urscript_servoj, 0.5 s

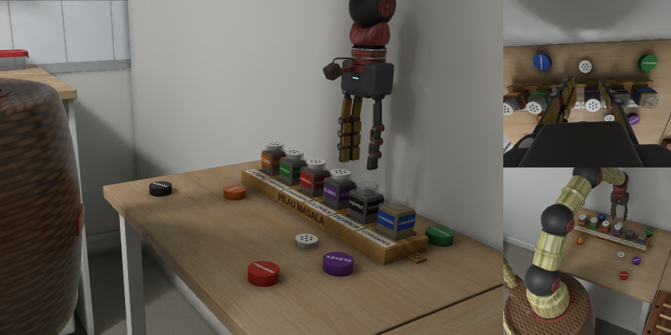R joints -17 44 28 64 0 44 -4, 701 212 114, 0 0 -100, 37 -93 0, 53. Torso joints 322. Base. Camera 325 -761 416, 16 94 -31, 99 -16 1
servoj([-0.3052, 0.7650, 0.4964, 1.1108, -0.0025, 0.7662, -0.0699])
rq_move(153)
set_torso([0.322])
set_base([0.000, 0.000, 0.0000])

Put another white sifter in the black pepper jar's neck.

servoj([-0.3142, 0.9129, 0.4798, 1.0023, -0.0013, 0.7342, -0.0613])
rq_move(152)
set_base([0.000, 0.000, -0.0001])
